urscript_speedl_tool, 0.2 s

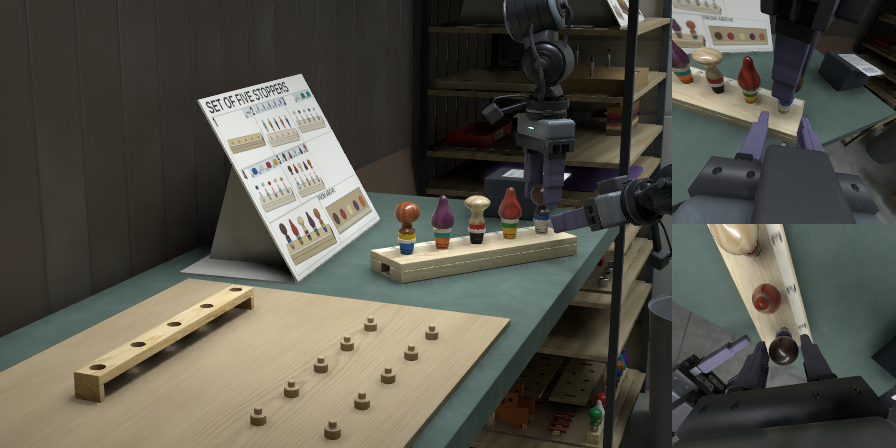R 329 342 1625, 0 100 0, -34 0 94, 46. L 366 375 1578, -57 36 74, 79 -1 61, 43. Base. Camera 439, 0 23 97, 100 1 0

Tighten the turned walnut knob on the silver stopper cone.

speedl(in_tool([-0.002, -0.001, -0.004, 0.00, -0.01, -2.05]), a=5) # right
rq_move(131) # right
speedl(in_tool([0.000, 0.000, 0.000, 0.00, 0.00, 0.00]), a=5) # left
rq_move(140) # left
set_base([0.000, 0.000, 0.00])
